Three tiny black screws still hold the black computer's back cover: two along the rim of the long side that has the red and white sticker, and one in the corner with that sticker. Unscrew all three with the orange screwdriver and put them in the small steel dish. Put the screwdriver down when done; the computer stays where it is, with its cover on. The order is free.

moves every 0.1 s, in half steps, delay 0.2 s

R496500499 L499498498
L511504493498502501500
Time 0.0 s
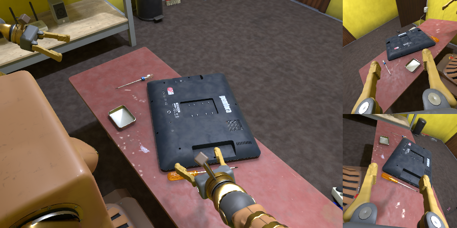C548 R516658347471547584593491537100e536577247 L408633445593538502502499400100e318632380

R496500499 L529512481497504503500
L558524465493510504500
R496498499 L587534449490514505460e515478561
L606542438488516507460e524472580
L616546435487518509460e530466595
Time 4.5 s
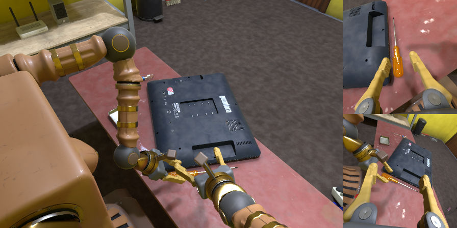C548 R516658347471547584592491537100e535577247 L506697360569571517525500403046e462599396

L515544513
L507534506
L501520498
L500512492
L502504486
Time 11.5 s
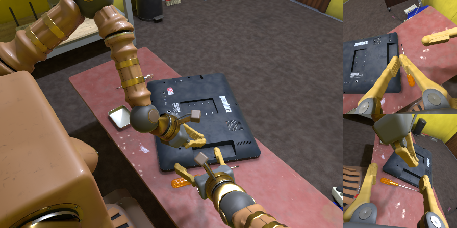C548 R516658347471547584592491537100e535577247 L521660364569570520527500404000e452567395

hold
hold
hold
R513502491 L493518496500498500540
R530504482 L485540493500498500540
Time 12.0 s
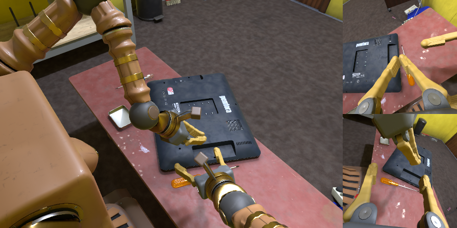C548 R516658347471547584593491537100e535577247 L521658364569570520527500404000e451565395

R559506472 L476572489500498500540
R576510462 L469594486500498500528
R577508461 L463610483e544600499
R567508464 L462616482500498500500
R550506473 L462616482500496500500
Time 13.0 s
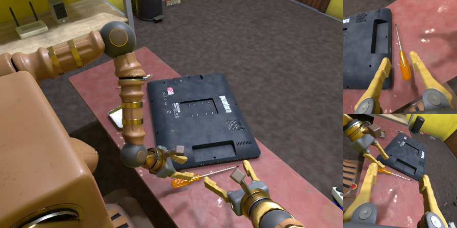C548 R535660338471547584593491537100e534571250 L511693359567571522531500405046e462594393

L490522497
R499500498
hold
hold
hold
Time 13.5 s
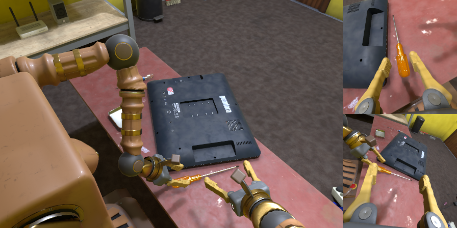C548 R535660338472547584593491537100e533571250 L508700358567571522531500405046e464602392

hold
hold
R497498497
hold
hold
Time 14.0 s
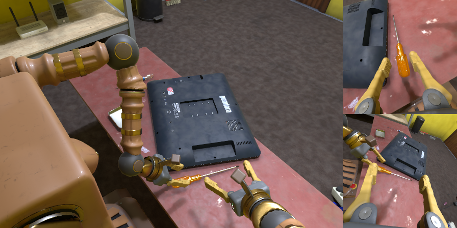C548 R535660338472547584593491537100e533571250 L508700358567571522531500405046e464602392

hold
L499508498500498500500
L501520498
L501536498
L501546498
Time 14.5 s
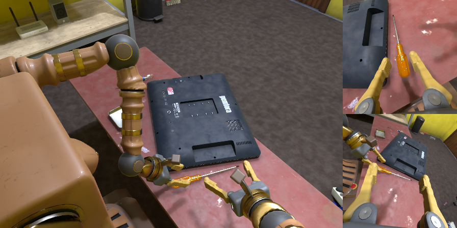C548 R535660337472547584593491537100e533571250 L508700358567571522531500405046e464602392

L498544499
L498538499
L498524499
L498516499
hold
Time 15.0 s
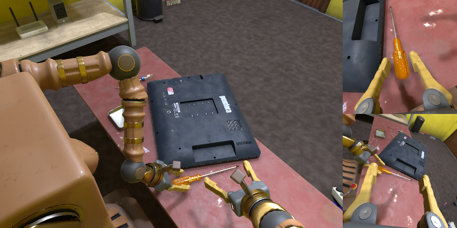C548 R535660337472547584593491537100e533571250 L509709358567571522531500405046e464610391

hold
hold
L498498499500500500484
hold
hold
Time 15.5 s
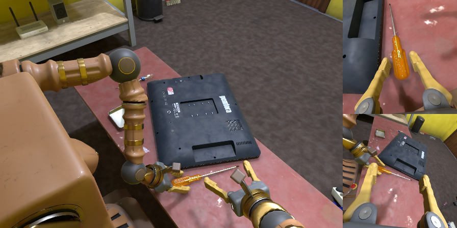C548 R535660337472547584593491537100e533571250 L509711358567571522531500405046e464612390

hold
L500498500500500500496
hold
hold
L499498498
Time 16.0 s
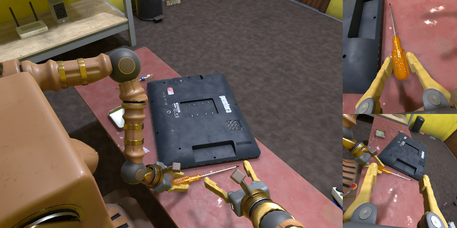C548 R535660337472547584593491537100e533571250 L509711358567571522531500405032e464612390

hold
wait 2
L498492499
L500482500501500498500
L502468501501500496500
L504456501502500494500e498472506
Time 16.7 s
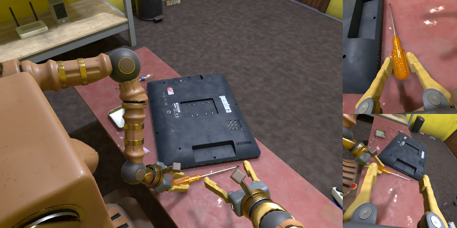C548 R535660337472547584593491537100e533571250 L509710358567571522531500405032e464611390

L510440503502500492500e501456504
L515426505504500493500e499444504
L519420506505500491500
L525416508505498491500
L531418509503500490500
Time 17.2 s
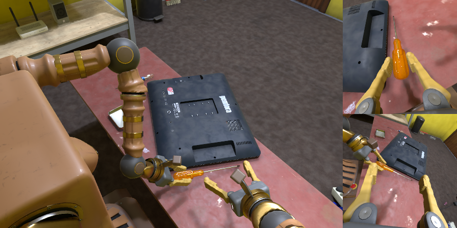C548 R535660337471547584593491537100e534571250 L511700359570568523531500405032e464604391

L536422511503500490500
L534434510502500492500
L529448509502500492500
L519466506
L511478503501500496500
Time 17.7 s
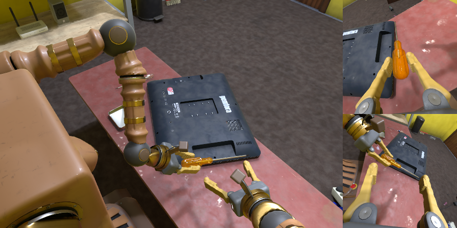C548 R535660337471547584593491537100e534571250 L517685361573564524531500405032e463592393

hold
hold
hold
hold
L498498499501500498490
hold
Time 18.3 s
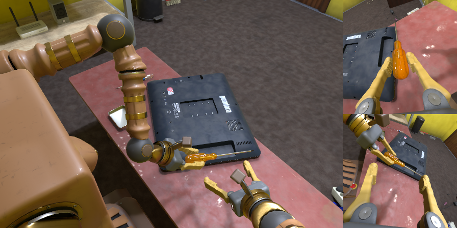C548 R535660337472547584593491537100e534570250 L520681362575562525531500405032e462589393

hold
L498498499500500500500
L496492499499498504500
L492480498495498511500
L487464496491498522500
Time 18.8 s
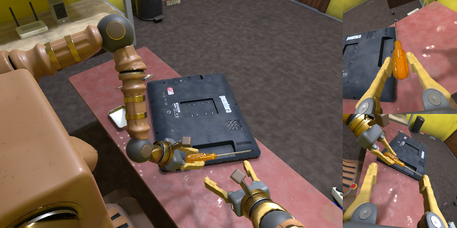C548 R535660337472547584593491537100e534570250 L520681362575561525531500405031e462589393

L478446496486496533500
L473434494483496541500
L469426491480496544500
L469426491480496546500
L470426489480494546500
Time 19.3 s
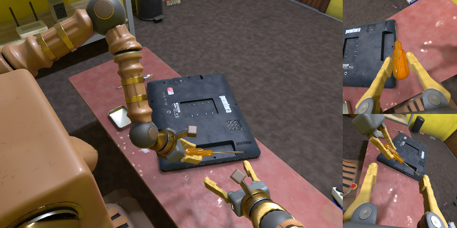C548 R535660337471547584593491537100e534571250 L516672362561577522534500406031e458578395

L472432489480494546500
L470442489480494546500
L470456489480496546500
L468470488478496546500
L468482488480496546500
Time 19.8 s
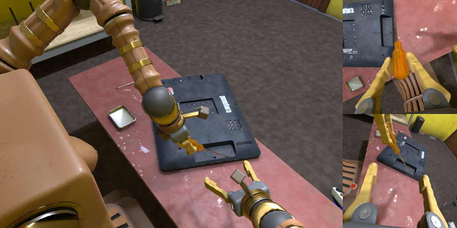C548 R535660337471547584593491537100e534571250 L511659360532594512538499408031e449562396

L467488490480496546500
L467490490480496546500
L467490490480496546500
L467492490480496546500
L469494491482496547500
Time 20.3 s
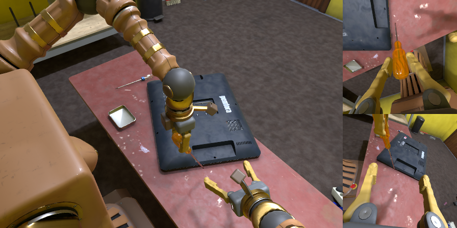C548 R535660337472547584593491537100e534570250 L505656358500600498541498409031e449567401

L473504492483496541500
L479518494486496531500
L485530495492498519500
L490530497
L494524498
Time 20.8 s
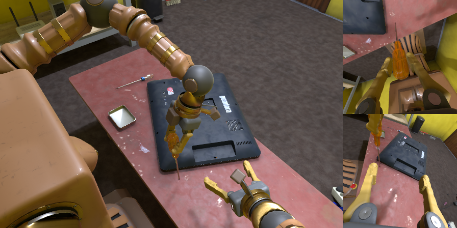C548 R535660337472547584593491537100e534570250 L499656357471595485544500410031e453577402

L498518499
L498512499
hold
hold
L500506500502500494500
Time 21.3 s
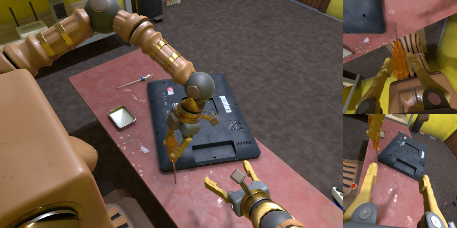C548 R535660337472547584593491537100e534570250 L499660357469594485544500410031e455580402

L502506501505500489500
L503506503510500480500
L505506504513500472500
L507506504516500467500
L507506504516500467500
L507506504515500471500
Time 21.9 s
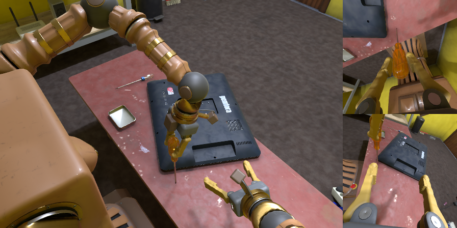C548 R535660337472547584593491537100e534571250 L500661357477597489544500410031e453577402

L505506504514500475500
L503506503510500482500
L501504502508500488500
L499500502504500493500
L498492499
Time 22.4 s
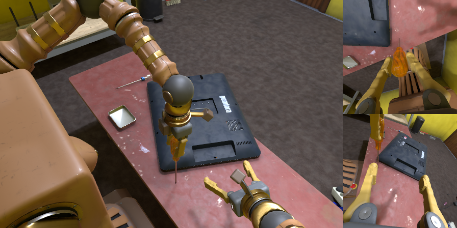C548 R535660337471547584593491537100e534571250 L502661358498600498545500410031e450570401

L498472499
L498448499
L499422498
L499410498
L498414499
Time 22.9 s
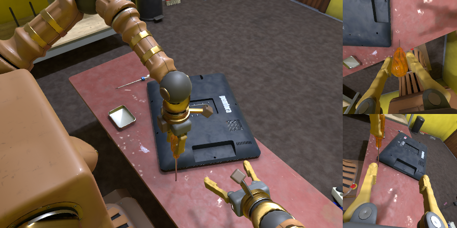C548 R535660337471547584593491537100e534570250 L502656358500600500545500410031e449567401

L498432499
L498456499
hold
hold
hold
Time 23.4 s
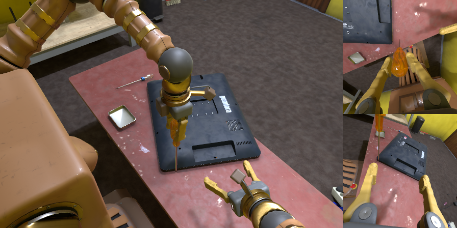C548 R535660337471547584593491537100e534570250 L502642358500600500545500411031e444561401

hold
L499498502
L506492516501504498500e508526515
L517482549500506500500e502542536
L527474596500510500500e492564562
L529472647500510500500e476584585
L516480695e460598599
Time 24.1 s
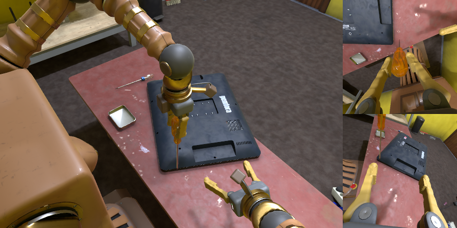C548 R535660337472547584593491537100e534570250 L503641361500600500543500410031e443562403

L493494730e439606605
L464512750502498501500e421610602
L432526753502494501500e407610593
L406538743502490501500e399602578
L386542718502488501500e395592562
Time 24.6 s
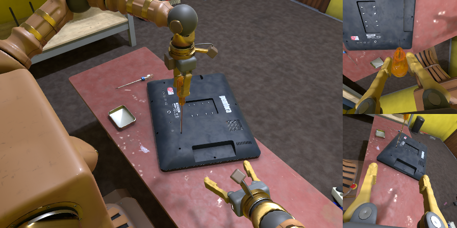C548 R535660337472547584593491537100e534570250 L506637399500600499539499408031e432578423

L381542686502488501500e401580545
L388536648502490501500e420562530
L407528608502492501500e440544517
L435518568e472528508
L465508533e493520502
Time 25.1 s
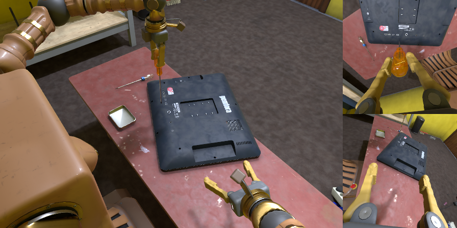C548 R535660337471547584593491537100e534570250 L485646443500600499546499411031e408595437

Le515510498
R499498498
L497498497
hold
hold
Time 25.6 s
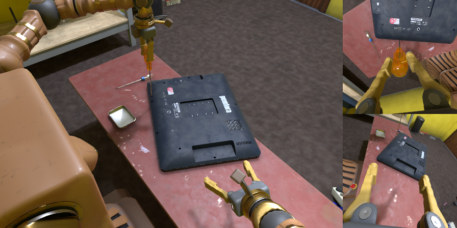C548 R535660337472547584593491537100e534571250 L477648452500600500547500412031e401598438

hold
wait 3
L497512497
L497524497500506500500
L494526498500540500500
L496514501500580500500
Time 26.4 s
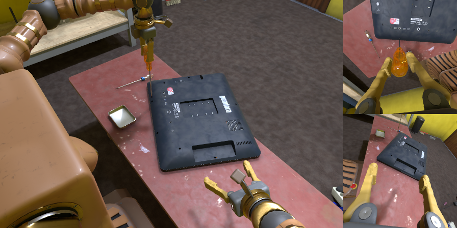C548 R535660337472547584593491537100e534570250 L477649452500600500547500412031e400598438

L498504501500612500500
L498500501500626500500
L499498502500630500500e522512496
L499498502500630500500
L499498502500630500500
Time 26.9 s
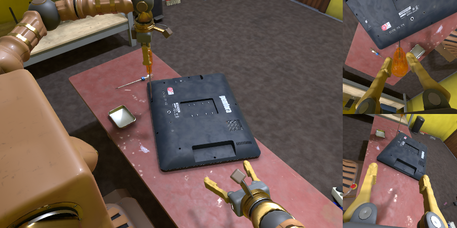C548 R535660337472547584593491537100e534570250 L477652452500600500487500401031e400599438

L500498500500630500500
L500496500500630500500
L500496500500632500500
L502498501500632500500
L502498499500632500500e526510495
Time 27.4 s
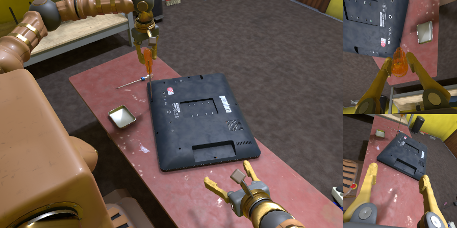C548 R535660337472547584593491537100e534570250 L477652453500600500413500451031e401600438

L501498496500630500500
L501498496500630500500
L501498496500630500500
L501498496500632500500
L501498496500632500500
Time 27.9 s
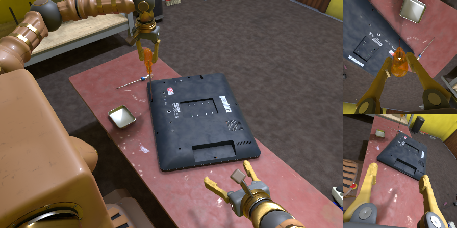C548 R535660337472547584593491537100e534570250 L478652453500600500409500540031e401600438

L500498494500624500500e524512497
L499498496500590500500
L499498496
hold
hold
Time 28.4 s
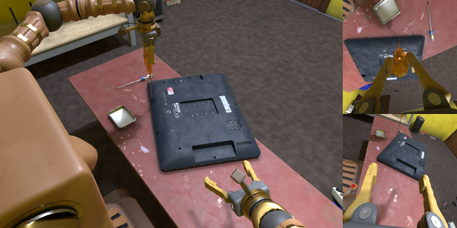C548 R535660337471547584593491537100e534570250 L479652453500600500467500595031e402600438

L499496498500502500500
hold
hold
hold
L497502497
L495506496
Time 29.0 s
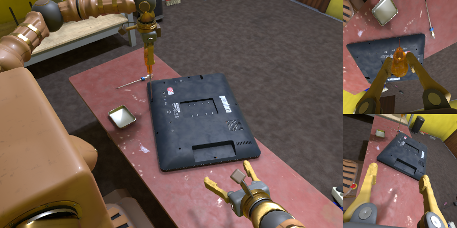C548 R535660337472547584593491537100e534570250 L479652453500600500472500596031e402600438

L495512496
L494514498
L496516499
L498516499
L499512498
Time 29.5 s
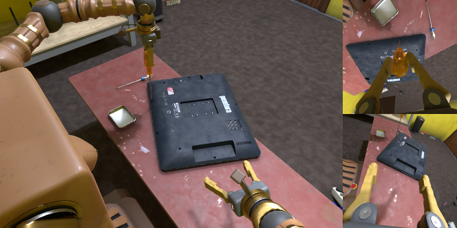C548 R535660337472547584593491537100e534570250 L478654452500600500472500596031e402601438

hold
hold
hold
hold
hold
L495506496
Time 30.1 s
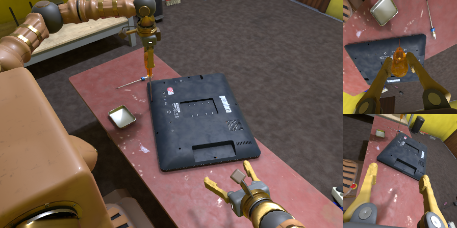C548 R535660337472547584593491537100e534570250 L479655452500600500472500596031e402601438

L490506499498492499500
L490506499498454499500
L490506497498408499500
L493506494500374500500
L493506494500358500500
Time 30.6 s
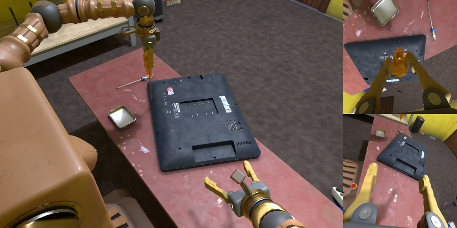C548 R535660337472547584593491537100e534570250 L478655452500600500466500594031e401601438

L495506496498352499500e524510497
L497506497498350499500
L497506497498350499500
Re506508521 L496506499498352499500e524514497
L496506499498352499500
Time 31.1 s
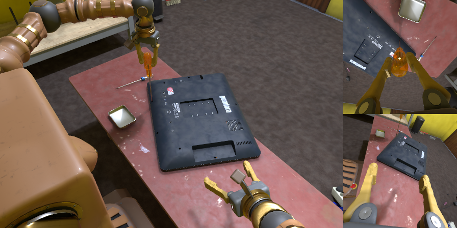C548 R535660337472547584593491537100e534571250 L477655452500600501407500537031e400601438

L498506499498352499500
L499506496500352500500
L497506497500352500500
L497506497500352500500e520514498
L496506501498352499500
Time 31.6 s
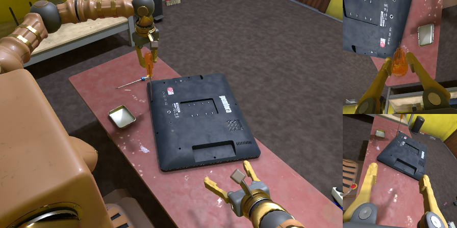C548 R535660337472547584593491537100e534571250 L478655452500600500428500430031e401601438

L496506501498350499500
L497506497500350500500
L495506496500350500500
L495506496500352500500
L494506498498352499500e521512498
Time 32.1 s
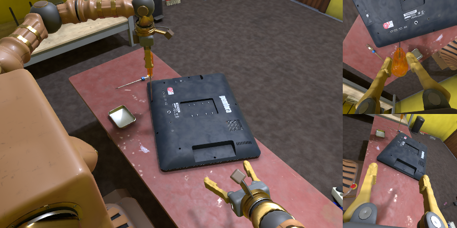C548 R535660337472547584593491537100e534571250 L478655452500600500524500403031e401601438

L494506498498352499500
L495506496498352499500
L495506496498352499500
L498506499498352501500
L501506498498352501500e530512497
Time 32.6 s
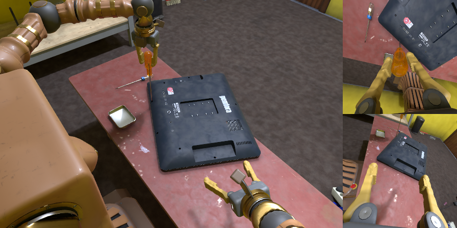C548 R535660337472547584593491537100e534571250 L477655452501600500596499472031e400601438

L501506498498352501500
L497506495500352500500
L497506495500350500500
L497506497500358500500
L496506499498398499500
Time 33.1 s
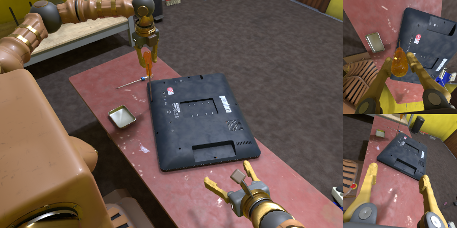C548 R535660337472547584593491537100e534571250 L478655452500600500573500569031e401601438

L496506499498442499500
hold
L496506499
hold
hold
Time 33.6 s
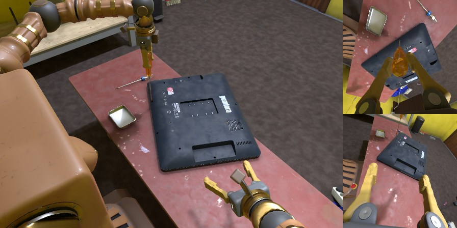C548 R535660337472547584593491537100e534571250 L477655452501600500515500599031e400601438

hold
L496498499
L495492496500508500500
L495490496500546500500e528508498
L496490499500592500500e526512497
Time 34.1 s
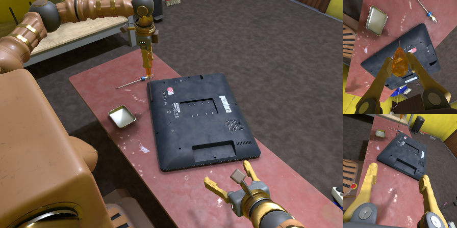C548 R535660337472547584593491537100e534571250 L477655452501600500515500599031e400601438

L498494499500626500500
L499498496502640501500
L499498496502646501500
L499498496502646501500
L498496499500646500500
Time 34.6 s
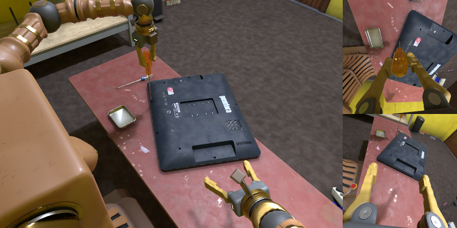C548 R535660337471547584593491537100e534571250 L477654452500600500575500566031e400601438

L499498498500646500500e524508497
L499498498500648500500
L498498499500648500500
L498498499500648500500
L499496498500646500500e524510497
